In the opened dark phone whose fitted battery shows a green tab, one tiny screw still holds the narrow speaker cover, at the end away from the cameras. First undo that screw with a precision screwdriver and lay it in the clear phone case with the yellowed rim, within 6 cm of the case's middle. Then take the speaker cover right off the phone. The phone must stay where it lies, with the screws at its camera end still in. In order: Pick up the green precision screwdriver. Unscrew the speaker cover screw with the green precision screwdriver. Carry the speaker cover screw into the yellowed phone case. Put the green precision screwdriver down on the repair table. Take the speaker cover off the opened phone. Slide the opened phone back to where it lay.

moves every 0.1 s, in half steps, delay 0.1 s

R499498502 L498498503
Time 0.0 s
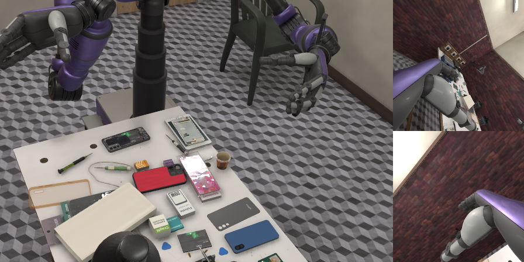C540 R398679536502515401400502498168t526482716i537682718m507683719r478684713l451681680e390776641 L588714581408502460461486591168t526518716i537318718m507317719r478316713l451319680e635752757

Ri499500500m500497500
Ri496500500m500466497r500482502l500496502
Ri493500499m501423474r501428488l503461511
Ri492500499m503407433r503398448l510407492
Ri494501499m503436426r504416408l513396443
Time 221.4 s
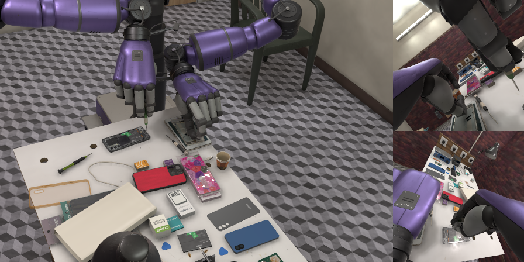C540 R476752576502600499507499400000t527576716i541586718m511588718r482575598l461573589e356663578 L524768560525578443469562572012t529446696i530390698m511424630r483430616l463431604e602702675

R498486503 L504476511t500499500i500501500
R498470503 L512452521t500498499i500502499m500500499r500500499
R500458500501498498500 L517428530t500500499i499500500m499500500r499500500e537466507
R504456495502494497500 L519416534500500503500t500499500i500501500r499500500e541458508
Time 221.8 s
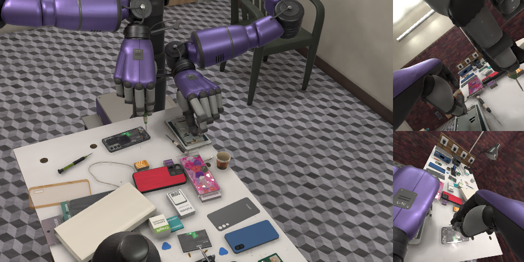C540 R476748576502600499507499400000t527576716i541586718m511588718r482575598l461573589e355661578 L526761563525578443469562572010t529444695i530391698m511424629r483430615l463431604e607697676

R503464490504490495500 L510420527502502514500m500500501r500500501e547470517
R502472487506486492500 L496434519504504525500t500500501e545488523
R503480482506486489500 L487454510503504530500e538506526
R500484483504486488500 L480470503500504533500e532520527
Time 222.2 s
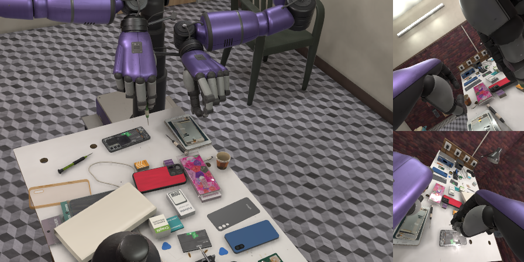C540 R477741573505600503516503401000t527576716i541586718m511588718r482575598l461573589e346658581 L526746568513581443462557573010t529444696i530391698m511424630r483430616l463431604e617693680

R502486484504486488500 L476482499499504534500e527528528
R502486484505486486500 L476486499499506534500
R502486484505488486500 L475486496498506533500
R500490483504488488500 L474492498499506534500
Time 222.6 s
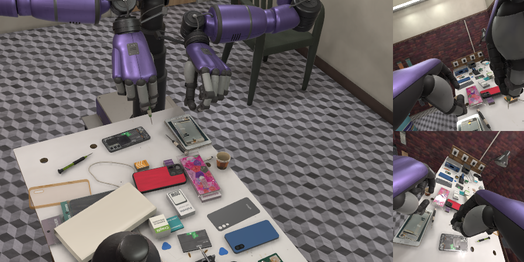C540 R479738570512599509528505404000t527576716i541586718m511588718r482575598l461573589e335659586 L520742568489583445452545576011t529445696i530391698m511424630r483430616l463431604e621699686

R503490482504486488500 L475490496497506535500e520536530
R502490484505486486500 L477490498497504535500
R502488484505488486500 L476490499498506536500
R500488483505488486500 L474494498499506534500
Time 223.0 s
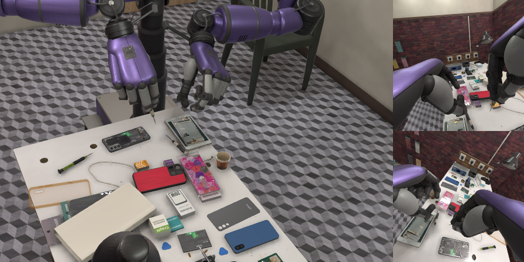C540 R480737566517597515539507408000t527576716i541586718m511588718r482575598l461573589e328660591 L512740567466577446445530578011t529445696i530391698m511424630r483430616l463431604e625706691

R502490481504488488500 L475494496498506533500e513542530
R503490482504488488500 L472494497497506535500e510542530
R502490484504488488500 L474494498498504536500
R502490484504488488500 L477492498499504534500
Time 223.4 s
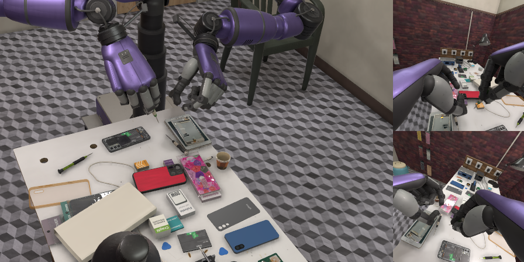C540 R481734562522595522549508413000t527576716i541586718m511588718r482575598l461573589e323662594 L505739566445565448443516580011t529445696i530391698m511424630r483430616l463431604e626714697

R501492486504490488500 L477498498499504532500
R501492486503492490500 L480498497497504528500
R501492488502494491500 L483498500497502520500e497530518
R500494493502496494500 L487496500498502516500
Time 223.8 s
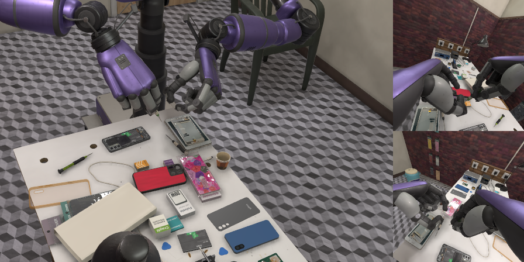C540 R482733559526593527557508418000t527576716i541587718m511588718r482575598l461573589e321663595 L500737565431553451443504582011t529445696i530391698m511424630r483430616l463431604e626721701

R500496497 L492498501500500510500
hold
hold
R499498504498500499500
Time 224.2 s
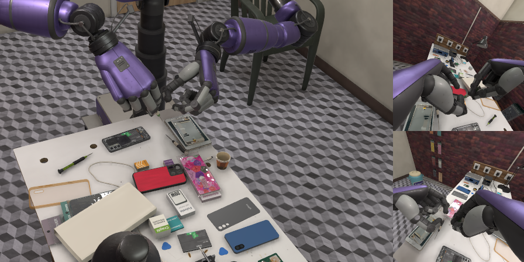C540 R482732558528592529559507419000t527576716i541587718m511588718r482575598l461573589e320663596 L498737565427547451444499583011t529445696i530391698m511424630r483430616l463431604e626724702

hold
hold
hold
R499498504
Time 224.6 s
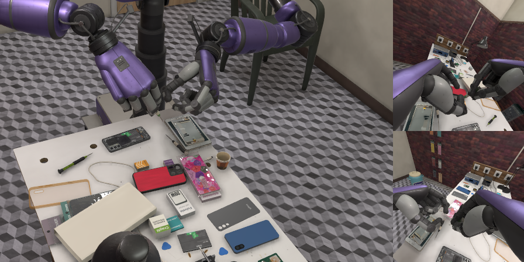C540 R482732558528592528559506419000t527576716i541587718m511588718r482575598l461573589e320663596 L498737565427547451444499583011t529445696i530391698m511424630r483430616l463431604e625724702

R499500504
hold
hold
hold
L493502500497500500500
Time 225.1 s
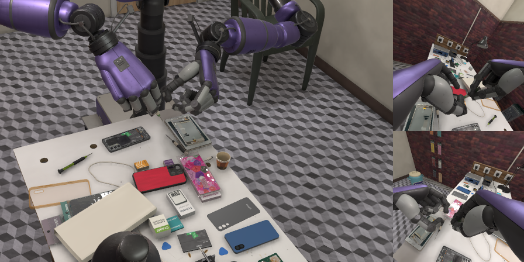C540 R482732558528592528559506419000t527576716i541587718m511588718r482575598l461573589e320663596 L498737565427547451444499583011t529445696i530391698m511424630r483430616l463431604e625724702

L485508494497502500500
L478514489497502500500
L474516488496502502500
L474518488496500502500e474518491
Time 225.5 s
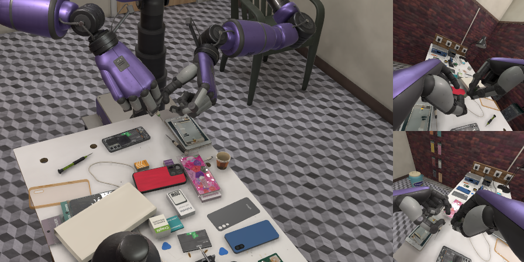C540 R482732558528592528559506419000t527576716i541587718m511588718r482575598l461573589e320663596 L495738563426546451445500583011t529445696i530391698m511424630r483430616l463431604e623726702

L475516486
L475512486
L477510490
L483508492
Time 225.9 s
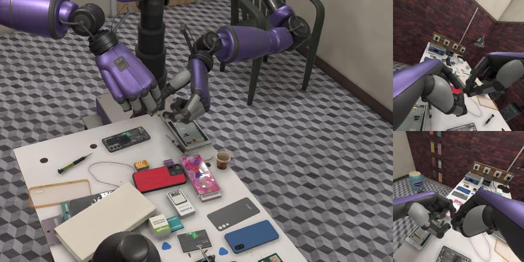C540 R482732558528592528559506419000t527576716i541587718m511588718r482575598l461573589e320663596 L490742559425545451445501584011t529445696i530391698m511424630r483430616l463431604e618729700

L486506495
hold
hold
hold
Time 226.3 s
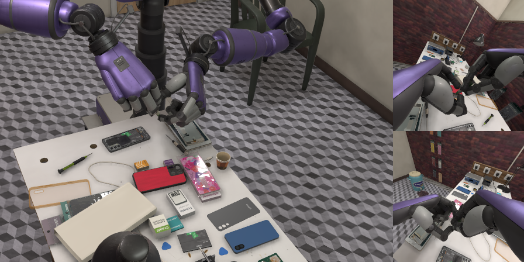C540 R482732558528592528559506419000t527576716i541587718m511588718r482575598l461573589e320663596 L487744557426545450445501583011t529445696i530391698m511424630r483430616l463431604e615731698

L499500502
Lt500496500i500504500
Lt500495500i500505500
Li500505500
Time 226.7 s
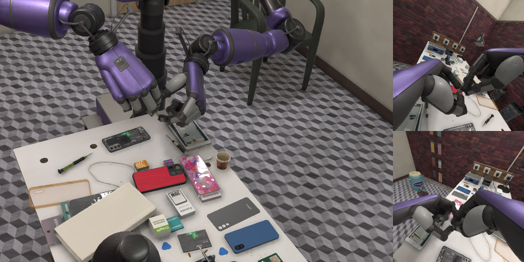C540 R482732558528592528559506419000t527576716i541587718m511588718r482575598l461573589e320663596 L487744557426545450445501583009t529444696i530392698m511424630r483430616l463431604e614731698

Lt500497500i500505500
Li500505500
Lt500498500i501506500
Lt500497500i501506500m499499500
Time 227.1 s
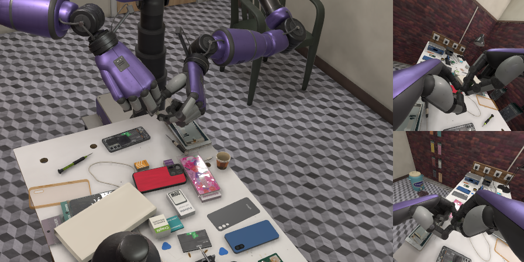C540 R482732558528592528559506419000t527576716i541587718m511588718r482575598l461573589e320663596 L487744557426545450445501583002t529439696i531397699m511424630r483430616l463431604e615731698

Lt500496499i501506499
Lt500496499i500502499
Lt500498498i500504497m500500499r500500498l500500499
Lt501495497i501508496m501500495r500500495l500499496
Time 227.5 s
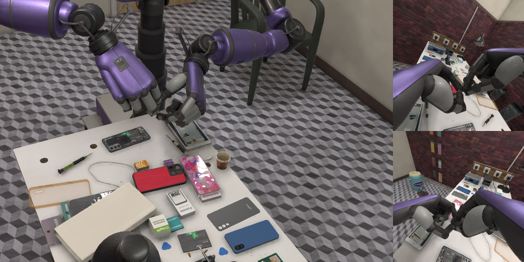C540 R482732558528592528559506419000t527576716i541587718m511588718r482575598l461573589e320663596 L487744557426545450445501583000t529436696i532401699m510424629r483430616l463431604e615731698

Lt502492496i502511495m501501494r500500495l501499495
Lt501491497m500500494r500500495l501499496
Lm500500494r500500495l501499496
Lm500500494r500499495l501499496
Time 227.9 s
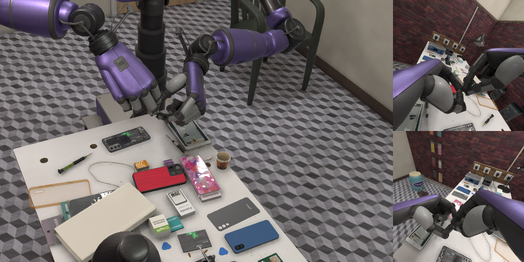C540 R482732559528592528559506419000t527576716i541586718m511588718r482575598l461573589e320663596 L487744557426545450445501583000t530436695i532403698m511424623r483430611l463430599e614731698

Lt501491497m500500495r500499495l501499496
Lm500500495r500499495l500499496
Lm500500495r499499495l500499496
Lm500499495r499499495l500499496
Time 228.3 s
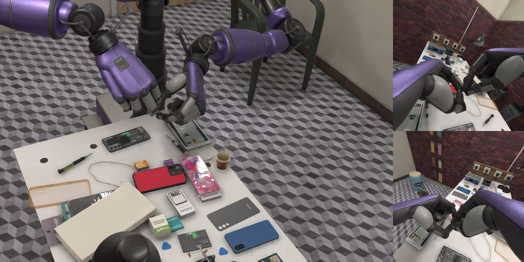C540 R482732558528592528559506419000t527576716i541586718m511588718r482575598l461573589e320663596 L487744557426545450445501583000t530436695i532403698m511424615r483429603l463429593e614731698

hold
Lm500498497r500498497l500499498
hold
hold
Lt501486494i502514493m500499501r499497500
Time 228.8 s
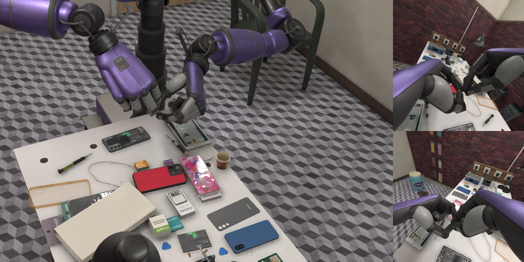C540 R482732558528592528559506419000t527576716i541586718m511588718r482575598l461573589e320663596 L487744557426545450445501583000t529435695i531404698m511421610r482426598l462427589e615731698

Lt502483493i503517491m500499500
Lt502482493i503518491r499498499
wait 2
Rm501503500
Ri499498500
Rm501503500
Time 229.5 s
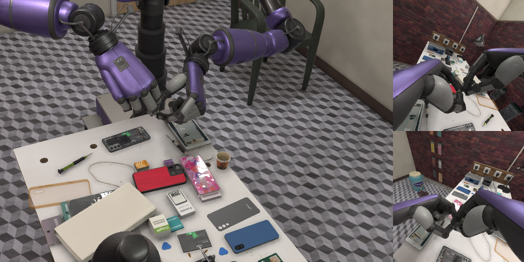C540 R482732558528592528559506419000t527576716i541587718m511589718r482575598l461573589e320663596 L487744557426545450445501583000t529435695i531404698m511421610r482425598l461427589e614731698

Ri499497499m501503500
Rm501503500
Rm501503500
hold
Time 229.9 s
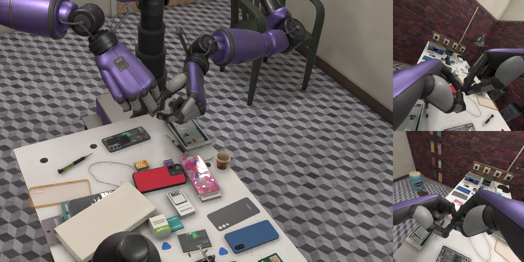C540 R482732558528592528559507419000t528578716i542587719m512592718r482575598l461573589e320663596 L487744557426545450445501583000t530435695i531404698m511421610r482425598l461427589e615731698

Rm500503500
Ri499498499
hold
Rm500503500
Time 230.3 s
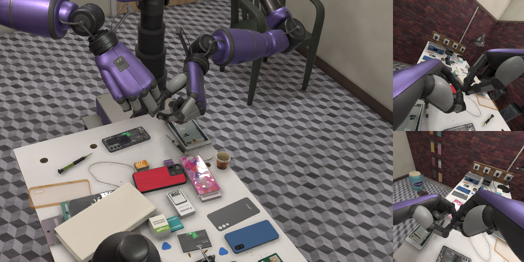C540 R482733559528592528559507419000t527579715i542588719m512594717r482575598l461573589e320663596 L487744557426545450445501583000t530435695i531404698m511421610r482425598l461427589e615731698

Rm500504501
Rt499487502i502514502m499504502r500496513l501496511
Rt499478502i500514499m499513503
Rt499475502i500531500m499521502
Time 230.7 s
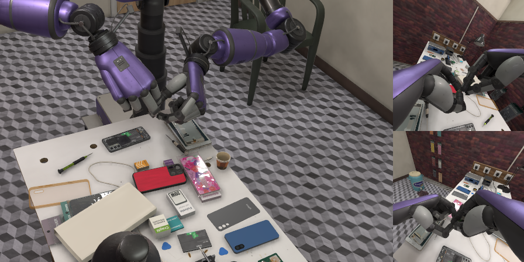C540 R482732559528592528559506419000t526573716i542593719m511597718r483572605l462570596e320663596 L487744557426545450445501583000t530435695i531403698m511421610r482425598l461427589e615731698

Rt500482500i500526499m500522501r500500504l501500503
Rt500491500i499525499m500516500r500500504l501500503
Ri498510500m501505500l501500503
Ri500495502m501495500r500499503l501500503 Lt501488495i503516492m500500499r500499499l500500499
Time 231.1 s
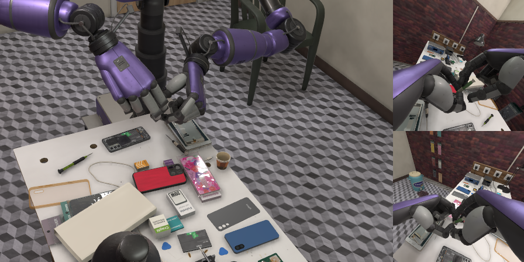C540 R482732558528592528559506419046t526551717i541624717m510621719r483571613l462569602e320663596 L487744557426545450445501583000t530434695i531403698m511421610r482425598l461427589e615731698

Ri501489502m501492500r500499502 Lt500492497i502512495m500499498r500498498l500499498
Rt501501501i501490501m500494500 Lt500494498i502509496m500500499r500499498l500499499
Ri500494500 Lr500500499l501500500
Lt501492497
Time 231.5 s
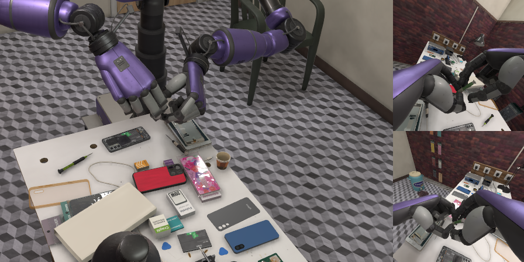C540 R482732558528592528559506419037t526551718i542614720m511613719r483570615l463569604e320663596 L487744557426545450445501583000t529436696i532404698m511420608r482424597l461426588e614731698

Ri500499500
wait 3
Lt501491496i501510495m500500501r500500501l501500501
hold
Lt502490496i502510495
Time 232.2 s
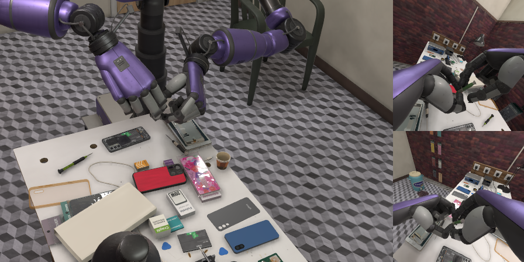C540 R482732558528592528559506419036t526551718i542612720m511613719r483570615l463569604e320663596 L487744557426545450445501583000t529436696i531404698m512421609r483424597l461427588e614731698

hold
Li502511495
Lt502489496
Li502511494
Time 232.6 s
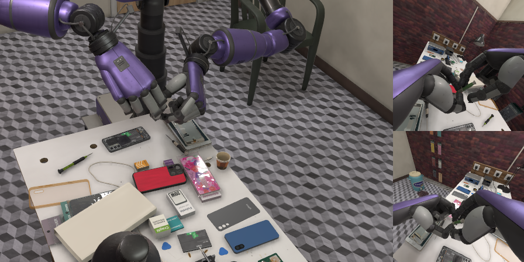C540 R482732558528592528559506419036t526551718i542612720m511613719r483570615l463569604e320663596 L487744557426545450445501583000t529436696i532404698m511421609r483424598l461427589e614731698

Lt502488495i502512494
hold
hold
R499496502500502497500
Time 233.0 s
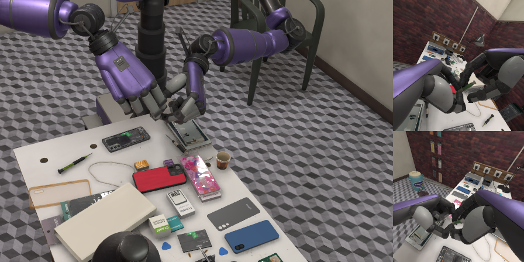C540 R482732558528592528559506419036t526551718i542612720m511613719r483570615l463569604e320663596 L487744557426545450445501583000t529436695i531404698m512421609r483424598l461427589e614731698

R497496500500502493500
R494496498498504489500
R494494498498506486500
R494492498499506484500
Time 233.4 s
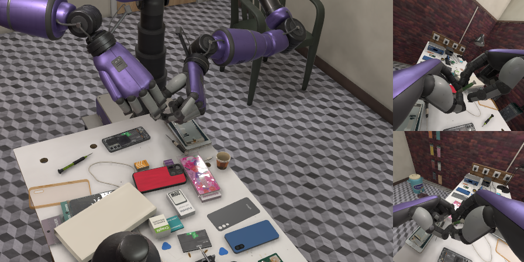C540 R482732558534590527557502418036t526551718i542612720m511613719r483570615l463569604e316665599 L487744557426545450445501583000t529436695i531404698m512421609r483424598l461427589e615731698

R496494499498506486500
R496496499498504489500
R497496500500502493500
R497498500501502496500
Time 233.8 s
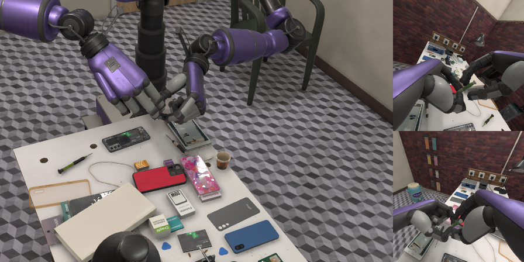C540 R482731557543587524554496416036t527551718i542612720m511613719r483570615l463569604e312666603 L487744557426545450445501583000t529436695i531404698m512421609r483424598l461427589e615731698

R499498502
hold
hold
Rt500506500i500495500m500496500
Ri500494500m500495500
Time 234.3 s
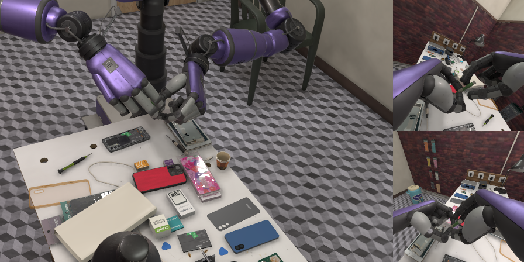C540 R482731557545586524554496416036t527551718i542612720m511613719r483570615l463569604e311666604 L487744557426545450445501583000t529436695i531404698m512421609r483424598l461427589e614731698

Rt500506500i500494500m500495500
Rt500506500i500494500m500495500
Rt500506500i500494500m500495500
Rt499506500i500494500m500495500
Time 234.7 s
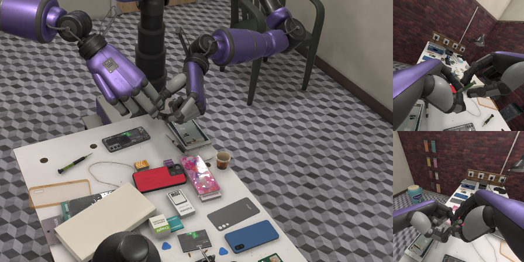C540 R482731557545586524554496416021t527558718i542605720m511607719r483570615l463569604e311666603 L487744557426545450445501583000t529436695i531404698m512421609r483424598l461427589e614731698

Rt499506500i500494500m500495500
Rt500506500i500494500m500495500
Rt500506500i500493500m500494500
Rt500506499i499494499m500494499
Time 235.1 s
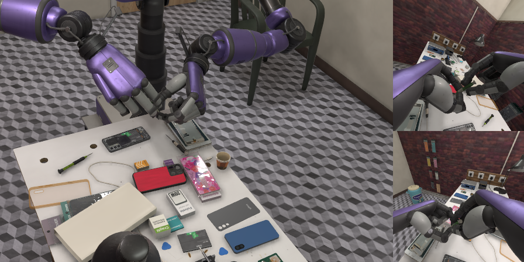C540 R482731557545586524554496416006t526566718i542597720m511600720r483570615l463569604e311666603 L487744557426545450445501583000t529436695i531404698m512421609r483424598l461427589e614731698

Rt500501499m500494500
Rt500503499m500499500
Rt501507498i499496499m500499499r500500499l500500499
Rt502512497i499495499m500498498r500500495l501500495
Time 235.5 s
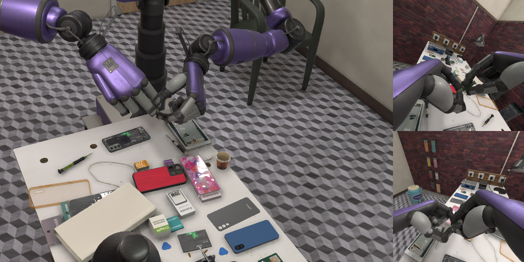C540 R482731557545586524554496416001t526567718i542593720m511595720r483570615l463569604e311666603 L487744557426545450445501583000t529436695i531404698m512421609r483424598l461427589e614731698

Rt502514496i499493498m500496498
Rr500500495l501501496
Ri498493497m500495498r500501495l501501496
Rr500501495l501501496
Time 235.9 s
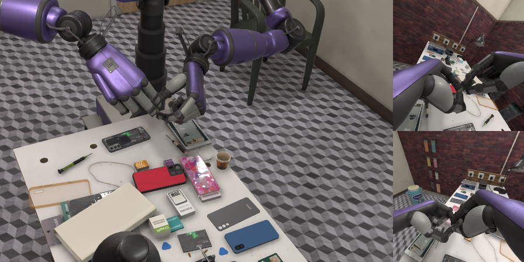C540 R482731557545586524554496416000t526570718i542593720m511595719r483570610l463569600e311666603 L487744557426545450445501583000t529436695i531404698m512421609r483424598l461427589e614731698

Rr500501495l501501496
Rr499501495l500501496
Rt501509497i499495498m499497498r499501495l500501496
Rr499501495l500501496
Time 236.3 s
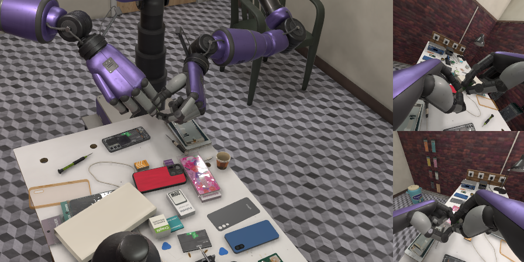C540 R482731557545586524554496416000t526570718i542593720m511595719r483571604l463571594e311666603 L487744557426545450445501583000t529436695i531404698m512421609r483424598l461427589e614731698

Rm500497499r500502497l500501497
Rr500502498l500502498 Lt502486495i503513494
Rr500503498 Lt502485494i503515493
Li503514493r499500499
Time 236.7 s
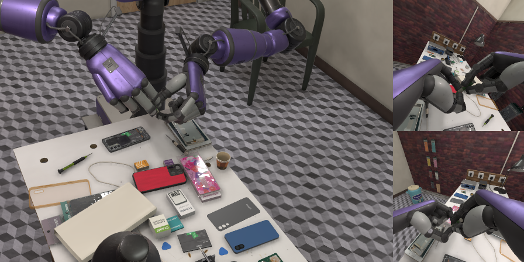C540 R482731557545586524554496416000t526571717i543593720m511594719r483573599l462573590e311666603 L487744557426545450445501583000t529436695i532404698m512421609r483424598l461427589e614731698

Li502515492
Lt502488495i502512494
Lt501496498i501504498r501500500
Lt500501500i501499500l500500501
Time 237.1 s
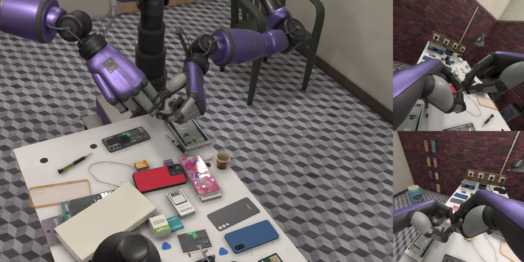C540 R482731557545586524554496416000t526571717i543593720m511594719r483574598l461574589e311666603 L487744557426545450445501583000t530436696i532404698m512421609r482424598l461427589e614731698

Lt500502500i500498500l500500501
Lt500503500i500497500l501500500
Lt500504500i499496500l501500500
Lt500510500i498488500m500502509r500503507l501503506
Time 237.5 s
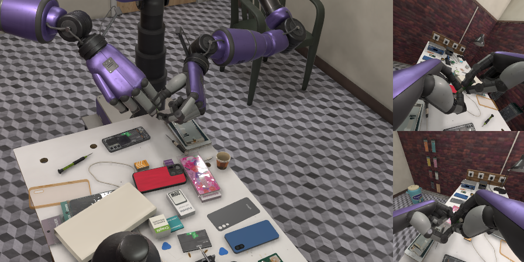C540 R482731557545586524554496416000t526571717i543593720m511594719r483574598l461574589e311666603 L487744557426545450445501583003t530440696i532400698m512421609r483424598l461427589e614731698

Lt500506500i498490500m500504513r499502506l501502505
Li499494500m500503513r499503511l501503509
Lm499500510r499501507l501501506
Lm499498506r500499506l500499505
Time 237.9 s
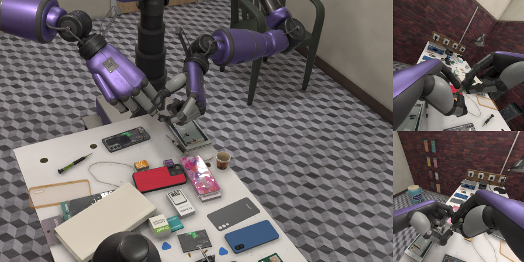C540 R482731557545586524554496416000t526571717i543593720m511594719r483574598l461574589e311666603 L487744557426545450445501583012t530446696i530390698m511425623r482428608l462430597e614731698

Lm500500504r500500504l501500503
Lm500500503l501500503
Lr500501502
Lr500501502l501501502
Lr500501502
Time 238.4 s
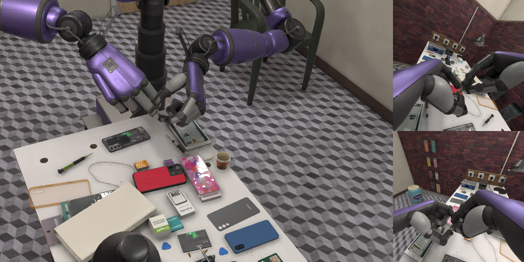C540 R482731557545586524554496416000t526571717i543593720m511594719r483575598l461574589e311666603 L487744557426545450445501583012t530446696i530390698m511424629r483429614l462431603e614731698

Lr500501502l501501501
Lr500501501l501501501
L500498503
L507494508
L515488514e519488504
L523482520e528482509
L530480523e534482515
